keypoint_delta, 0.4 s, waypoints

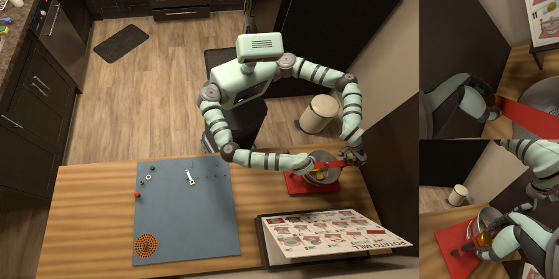R 425 996 333, -1 100 0, 91 1 43, 33, tips 12 16 104, 18 62 105, 3 62 105. L 652 996 352, -1 100 0, -88 -1 47, 32, tips 12 -17 104, 18 -62 105, 3 -62 105. Base. Camera 1207, -1 90 43, 100 1 0

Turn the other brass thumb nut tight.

R502500501514502478489500523t500500500m500500500 L501499500491501457507501541t500500500i500500500m500500500 B500500500
